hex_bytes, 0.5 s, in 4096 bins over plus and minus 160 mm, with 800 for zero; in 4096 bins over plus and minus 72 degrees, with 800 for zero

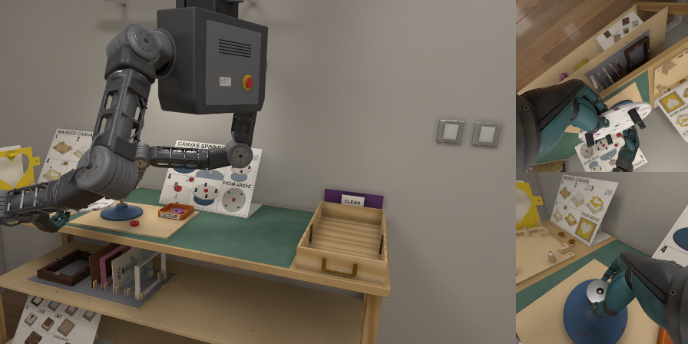R -512 439 1380, -41 91 -6, -12 2 99, 30, tips 15 16 124, 14 77 125, 6 45 63, -10 43 56. L -590 405 1098, 26 -15 95, -3 -99 -15, 0, tips 16 -39 124, 25 -53 126, 7 -54 125, -10 -43 55. Base. Camera 533, 1 23 97, 100 -5 0

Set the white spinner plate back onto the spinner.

766809949800800800D8A800800800800800800800800800800800800800800800800800800FFF800800800800800800800800800800800800800800800
